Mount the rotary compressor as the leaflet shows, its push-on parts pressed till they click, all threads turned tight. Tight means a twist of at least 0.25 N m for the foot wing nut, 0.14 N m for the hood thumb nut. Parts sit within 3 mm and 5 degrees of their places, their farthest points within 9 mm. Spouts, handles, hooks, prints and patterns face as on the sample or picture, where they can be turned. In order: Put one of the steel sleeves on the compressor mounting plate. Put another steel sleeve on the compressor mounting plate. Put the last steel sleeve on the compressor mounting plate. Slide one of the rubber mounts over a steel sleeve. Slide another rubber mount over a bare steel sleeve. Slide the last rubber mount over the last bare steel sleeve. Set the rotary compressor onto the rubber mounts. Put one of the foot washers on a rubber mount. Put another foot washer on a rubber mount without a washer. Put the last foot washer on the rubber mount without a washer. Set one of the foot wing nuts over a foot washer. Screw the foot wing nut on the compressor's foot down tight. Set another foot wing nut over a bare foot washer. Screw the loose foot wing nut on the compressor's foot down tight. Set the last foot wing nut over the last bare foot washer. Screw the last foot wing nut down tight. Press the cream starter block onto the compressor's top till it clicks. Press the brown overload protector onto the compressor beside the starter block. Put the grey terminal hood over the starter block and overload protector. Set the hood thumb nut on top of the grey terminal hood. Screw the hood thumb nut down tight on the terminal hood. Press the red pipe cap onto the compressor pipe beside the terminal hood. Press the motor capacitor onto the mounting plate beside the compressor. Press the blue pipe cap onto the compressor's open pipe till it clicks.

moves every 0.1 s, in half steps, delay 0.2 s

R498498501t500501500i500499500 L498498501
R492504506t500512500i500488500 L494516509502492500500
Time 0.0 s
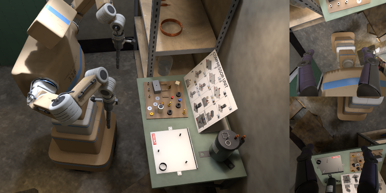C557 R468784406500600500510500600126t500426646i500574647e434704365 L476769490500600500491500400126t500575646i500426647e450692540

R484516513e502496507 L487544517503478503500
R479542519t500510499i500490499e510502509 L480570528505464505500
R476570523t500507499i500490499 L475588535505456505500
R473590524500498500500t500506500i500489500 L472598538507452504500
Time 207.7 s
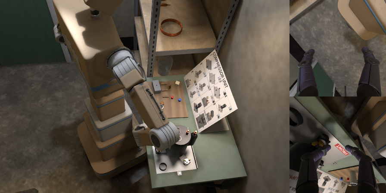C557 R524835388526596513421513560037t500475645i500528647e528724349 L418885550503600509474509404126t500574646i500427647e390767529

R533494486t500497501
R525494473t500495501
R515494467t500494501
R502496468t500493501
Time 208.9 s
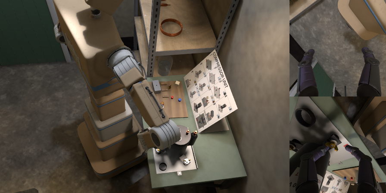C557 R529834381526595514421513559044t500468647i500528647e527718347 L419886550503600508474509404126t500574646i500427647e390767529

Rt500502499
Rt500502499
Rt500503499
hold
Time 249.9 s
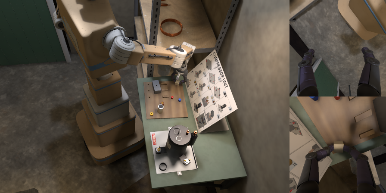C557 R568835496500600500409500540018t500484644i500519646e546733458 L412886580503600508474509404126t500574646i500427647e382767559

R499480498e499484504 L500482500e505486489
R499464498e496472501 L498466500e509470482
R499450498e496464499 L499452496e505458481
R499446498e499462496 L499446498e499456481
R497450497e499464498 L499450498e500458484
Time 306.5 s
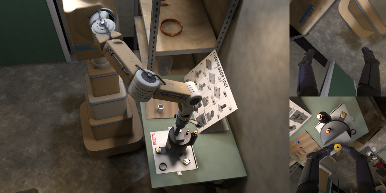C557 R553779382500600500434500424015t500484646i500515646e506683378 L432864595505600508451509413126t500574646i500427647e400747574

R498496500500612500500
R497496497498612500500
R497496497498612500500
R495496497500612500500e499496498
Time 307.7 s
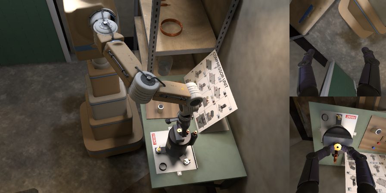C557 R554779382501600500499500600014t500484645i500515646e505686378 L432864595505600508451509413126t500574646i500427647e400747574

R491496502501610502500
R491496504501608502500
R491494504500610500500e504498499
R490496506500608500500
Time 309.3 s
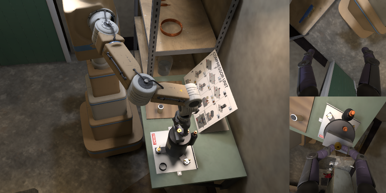C557 R552779381500600500550500413014t500485645i500515646e504688378 L432864595505600508451509413126t500574646i500427647e400747574

R501494504500446500500t500499500i500501500
R499494504500410500500t500497500i500503500e502492500
R497496503500392500500t500496500i500504500
R498496501500388500500
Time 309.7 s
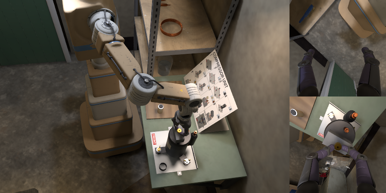C557 R553779381500600500571500429018t500483646i500518647e505687378 L432864595505600508451509413126t500574646i500427647e400747574

R496498501500390500500t500497500
R498496501500390500500t500498500
R498496501500388500500t500498500i500501500
R498496501500388500500
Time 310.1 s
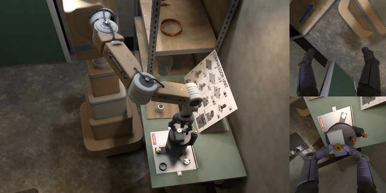C557 R553779381500600500599500513025t500479646i500521647e505687378 L432864595505600508451509413126t500574646i500427647e400747574

R497496503500388500500
R497496503498388500500e502492500
R498498501498388500500
R498496501500388500500
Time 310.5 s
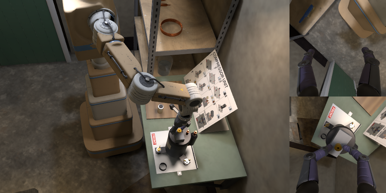C557 R553779382500600500566500575027t500478646i500522647e505686378 L432864595505600508451509413126t500574646i500427647e400747574

R498496501500388500500
R498496501500390500500
R496498501500390500500
R498496501500388500500
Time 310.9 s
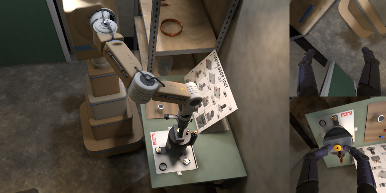C557 R553779382500600500491500600027t500478646i500522647e505685378 L432864595505600508451509413126t500574646i500427647e401747574

R498496501498386500500
R498496501498388500500e502490500
R498496501500390500500
R497496503500390500500
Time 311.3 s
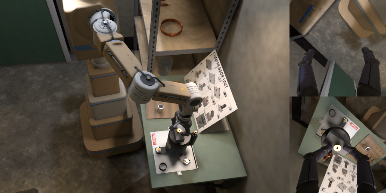C557 R553779381500600500415500553027t500478646i500522647e505685378 L432864595505600508451509413126t500574646i500427647e401747574

R496498501500388500500
R498496501500386498500
R498496501500390498500
R498496501500390500500
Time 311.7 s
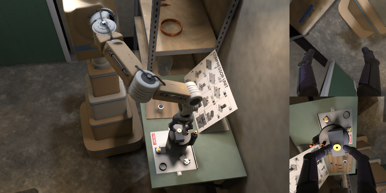C557 R553779382500600500401500484027t500478646i500522647e505684378 L432864595505600508451509413126t500574646i500427647e401747574

R498496501500390500500
R498496501498396500500
R498496501498434500500
R498496501500474500500
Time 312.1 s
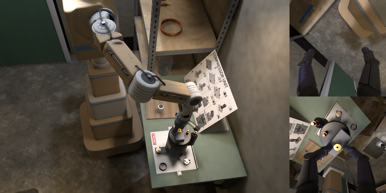C557 R553779382500600500443500418027t500478646i500522647e506684378 L432864595505600508451509413126t500574646i500427647e401747574

hold
hold
R498498501500462500500t500504500i500495500e504492501
R498498501500430500500
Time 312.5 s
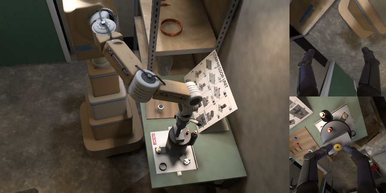C557 R553779382500600500461500408027t500478646i500522647e506683378 L432864595505600508451509413126t500574646i500427647e401747574

R499496504500450500500t500504500i500495500
R497496503500496500500t500504500i500495500
R498496501500548498500t500504501i500499500
R498496501500588498500t500502500
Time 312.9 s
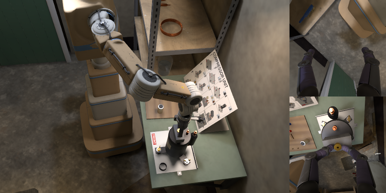C557 R553779382500600500489500401018t500483646i500518647e506682379 L432864595505600508451509413126t500574646i500427647e400747574

R496498501500608500500t500505498i500490496
R498498501500610500500t500511495i500481493
R498498501500610500500t500515493i500477490
R498496501500612500500
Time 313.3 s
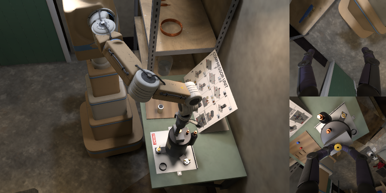C557 R553779382500600500435500424015t500484646i500516646e506684378 L432864595505600508451509413126t500574646i500427647e400747574

R498496501500610500500t500515493
R496496501500608500500
R496496501500608500500e502498499
R496496501500610500500
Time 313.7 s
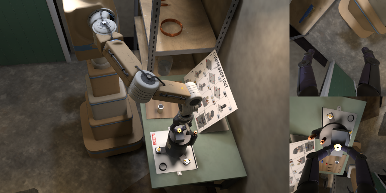C557 R553780382501600500400501505014t500484646i500515646e505685378 L432864595505600508451509413126t500574646i500427647e400747574

R496496501500610500500
R496496501500612500500
R494496500500612500500
R494496500500612500500
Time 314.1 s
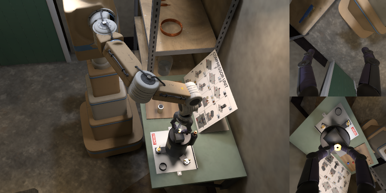C557 R553780382501600500427501569014t500484646i500514646e505685378 L432864595505600508451509413126t500574646i500427647e400747574

R494496500502610500500
R494496500502610500500
R493496502500610500500
R493494502500610502500
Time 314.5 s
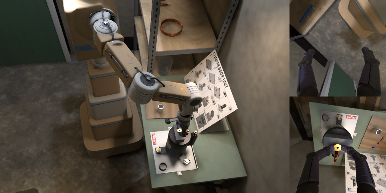C557 R553780382501600500510500600014t500484646i500515646e505686378 L432864595505600508451509413126t500574646i500427647e400747574

R493496502502612500500e502498500
R493496502500612500500
R495494505500610500500
R495496505502610500500
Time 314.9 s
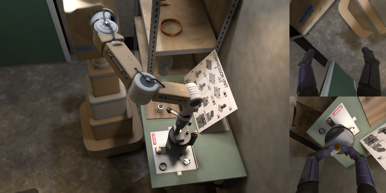C557 R553780381501600500579500561014t500485645i500515646e505686378 L432864595505600508451509413126t500574646i500427647e401747575

R495496505502610500500
R495494505500608500500
R497494505500610500500
R497496505500608500500
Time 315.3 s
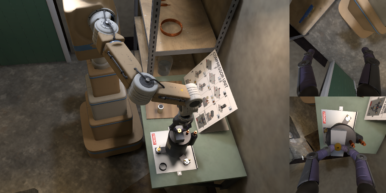C557 R553780381500600500600500495014t500485645i500515646e505687378 L432864595505600508451509413126t500574646i500427647e401747575

R497496505500610500500
R497494503500604500500e502496500
R497494503502566499500
hold
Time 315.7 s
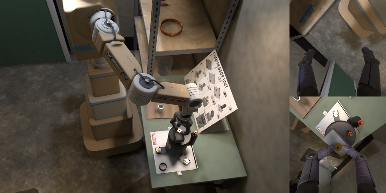C557 R553780381500600499560500420014t500485645i500515646e505688378 L432864595505600508451509413126t500574646i500427647e401747575

R499494504500504500500
hold
hold
R497494503500494500500t500511496i500483494
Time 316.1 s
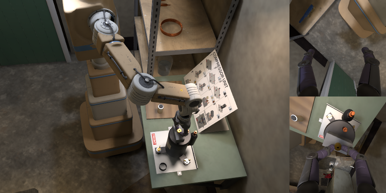C557 R553780381500600500550500413014t500485645i500515646e505687378 L432864595505600508451509413126t500574646i500427647e400747574

R497496503500482500500t500504499i500494498
R497496503500448498500t500499500i500501500
R497496503500412500500t500497500i500503500
R498496501500394500500t500495500i500504500
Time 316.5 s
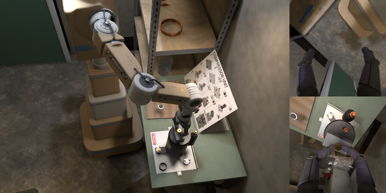C557 R553780382500600500565500424016t500484646i500517647e505687378 L432864595505600508451509413126t500574646i500427647e400747574

R498496501500388500500
R498496501500386500500
R496496501500388500500t500499500i500502500
R496498501500388500500t500499500
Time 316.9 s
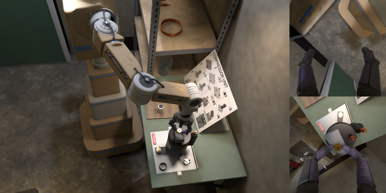C557 R553779382500600500598500483024t500480646i500520647e505687378 L432864595505600508451509413126t500574646i500427647e400747574

R498498501500388500500t500499500
R498496501498388500500t500499500e502492500
R498496501498390500500
R498496501500390500500
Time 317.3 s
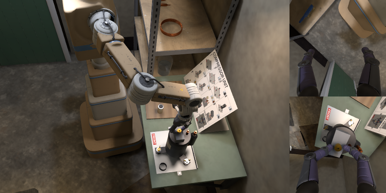C557 R553780382500600500579500561027t500478646i500522647e505686378 L432864595505600508451509413126t500574646i500427647e400747574

R498496501500386500500
R498496501500388500500
R498496501498390500500
R498496501498388500500
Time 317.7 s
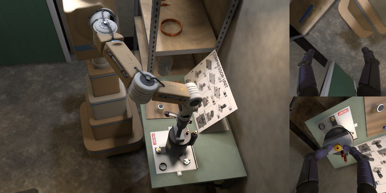C557 R553779382500600500510500599028t500478646i500522647e505686378 L432864595505600508451509413126t500574646i500427647e400747574

R498496501500390500500
R498496501500390500500e504492501
R498498501500390500500
R497496503500390500500
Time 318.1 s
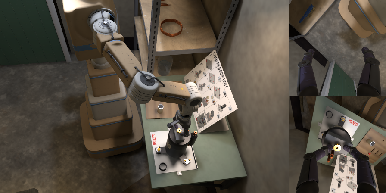C557 R553779381500600500435500576028t500478646i500522647e505685378 L432864595505600508451509413126t500574646i500427647e400747574

R498496501500388500500
R496496501498388500500
R498496501499388498500
R498496501500386498500
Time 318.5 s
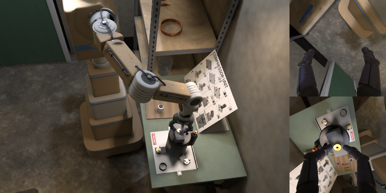C557 R553779382500600500400500495028t500478646i500522647e506684378 L432864595505600508451509413126t500574646i500427647e401747574

R498498501500388500500
R498498501500388500500e504490501
R498496501500398500500
R498494501500434500500
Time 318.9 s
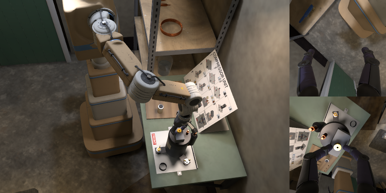C557 R553780382500600500436500423028t500478646i500522647e506683378 L432864595505600508451509413126t500574646i500427647e400747574

hold
R496498501500496500500
hold
R498496501500494500500t500504500i500494499
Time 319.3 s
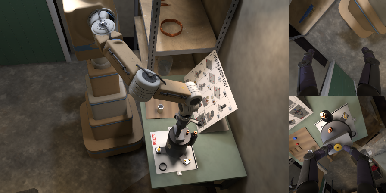C557 R553779382500600500461500408028t500478646i500522647e506683379 L432864595505600508451509413126t500574646i500427647e400747574

R498496501498462500500
R498498501498434500500t500504500i500494499
R497498503500454500500t500504500i500495500
R497496503500496500500t500504500i500496500
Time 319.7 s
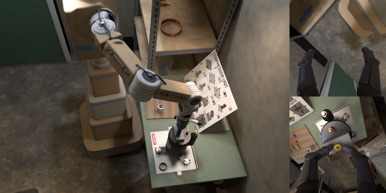C557 R553780381500600500479500402020t500481646i500517646e506683379 L432864595505600508451509413126t500574646i500427647e400747574

R498496501500548498500t500502499i500495498
R498496501500588498500t500507497i500487494
R498496501500606500500t500513494i500479490
R497496503500608500500t500514494i500479490
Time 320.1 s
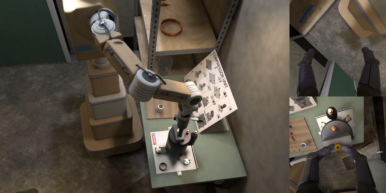C557 R553780382501600500460500408015t500483646i500515646e506683378 L432864595505600508451509413126t500574646i500427647e400747574

R497496503500610500500t500515494i500479491
R498496501500610500500t500514494
R498494501500610500500
R496494501500612500500e498500500
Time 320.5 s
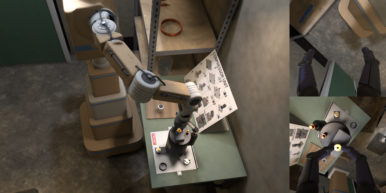C557 R553780382500600500411500455014t500484645i500515646e506684378 L432864595505600508451509413126t500574646i500427647e400747574

R496496501500612500500
R496496501500608500500
R496496501500608500500
R496496501500610500500
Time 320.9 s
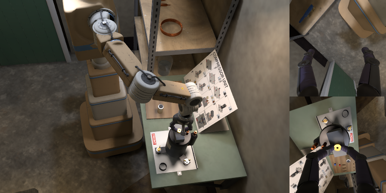C557 R553780382500600500410500543014t500484645i500514646e505685378 L432864595505600508451509413126t500574646i500427647e400747574

R496494501500612500500
R496494501500612500500
R496496501500610500500e502496500
R496496501500610500500
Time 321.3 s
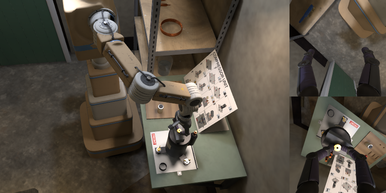C557 R553780382500600500460500592014t500484645i500514646e505686378 L432864595505600508451509413126t500574646i500427647e400747574

R495494503500610500500
R493496502500610500500
R493496502500610500500
R493494502500612500500
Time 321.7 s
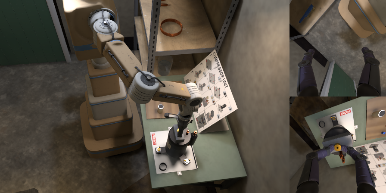C557 R553780382500600500538500592014t500484645i500514646e505686378 L432864595505600508451509413126t500574646i500427647e400747574

R495494503500610500500
R495496503502608500500
R495496503502612500500
R495494503500612500500
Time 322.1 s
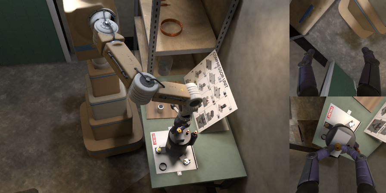C557 R553780381500600500596500527014t500484645i500515646e505687378 L432864595505600508451509413126t500574646i500427647e400747574

R495494503500608500500
R495496503500612500500e500496500
R495496503500612500500
R497494505500602500500
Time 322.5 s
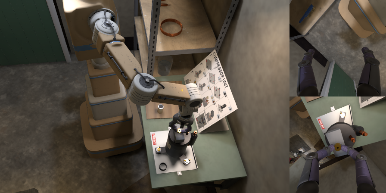C557 R553780381500600500590500457014t500485645i500515646e505687378 L432864595505600508451509413126t500574646i500427647e400747574

R497494503500564500500
R497496503500524500500
hold
R497494503
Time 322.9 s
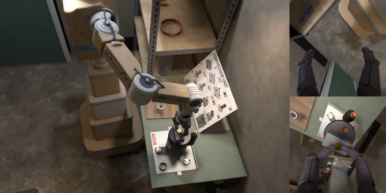C557 R553780381500600500551500414014t500485645i500515646e505688378 L432864595505600508451509413126t500574646i500427647e400747574

Rt500510496i500483493
R497494503500494498500t500503499i500494498
R497494503500482498500t500499500i500501500
R497496503500446500500t500497500i500503500
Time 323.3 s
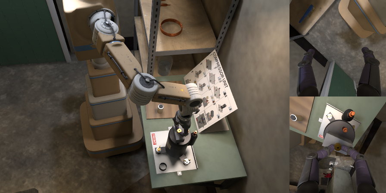C557 R553780381500600500551500414014t500484645i500515646e504687378 L432864595505600508451509413126t500574646i500427647e400747574

R497496503500410500500t500495500i500504500
R498496501500392500500
R498496501500388500500t500499500
R498498501500388500500t500499500i500502500
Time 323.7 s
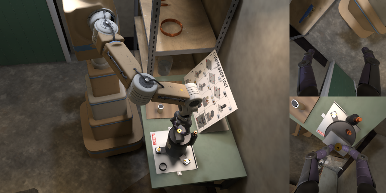C557 R553779382501600500589500454024t500479646i500520647e504687378 L432864595505600508451509413126t500574646i500427647e400747574

R498498501500386500500
R498496501498388500500
R498496501498388500500e502490500
R498496501500390500500t500499501
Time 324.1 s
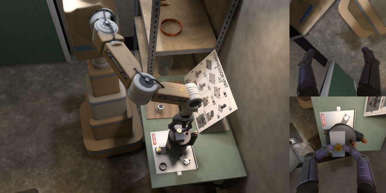C557 R553780382500600500597500524026t500479646i500522647e505687378 L432864595505600508451509413126t500574646i500427647e400747574

R498496501500388500500
R496496501500386500500t500499500
R498496501498390500500
R498496501498390500500
